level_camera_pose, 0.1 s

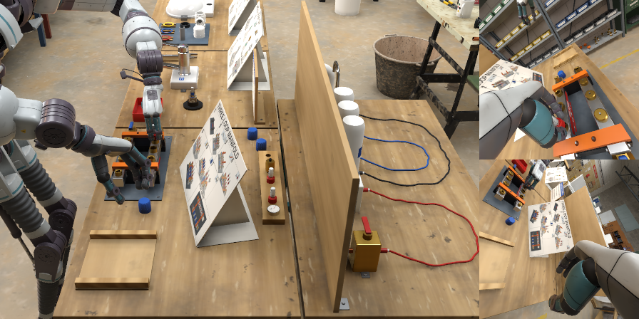R -261 850 1120, 38 88 -30, 56 4 82, 52, tips 21 22 153, 30 94 155, 6 94 155. L -300 1081 1759, 2 100 0, -22 0 97, 19, tips 22 -39 153, 30 -78 154, 5 -79 155. Base. Camera 1185, 0 56 83, 100 -1 0
R435712530538588470556504582052t500500500i500500500m500500500 L425770690502600500478500597019t500500500i500500500m500500500 B500500500

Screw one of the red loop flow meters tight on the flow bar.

R435713530538588470556504582052i500500499 L425770690501600500507500600004t500491498i500506498m501504499
